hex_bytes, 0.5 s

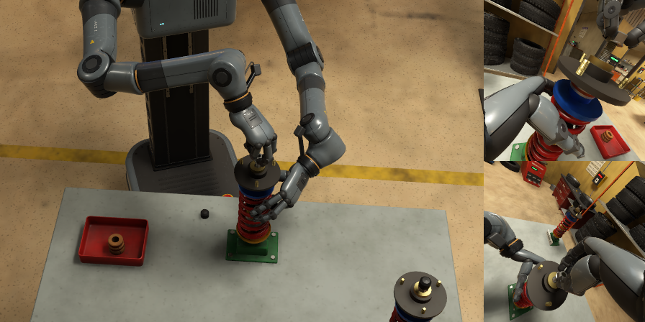R 79 1334 1142, -1 100 0, 66 0 -75, 11, tips 16 33 123, 25 59 125, 6 62 125, -14 43 56. L 80 1493 1138, -88 47 -1, 0 2 100, 96, tips 17 13 122, 29 -107 123, 6 -107 125, -13 -40 67. Base. Camera 1725, 2 77 64, 100 -3 0

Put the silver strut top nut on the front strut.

8087F7847800800800FFF800800800800800800800800800800800800800800800800800800000800800800800800800800800800800800800800800800
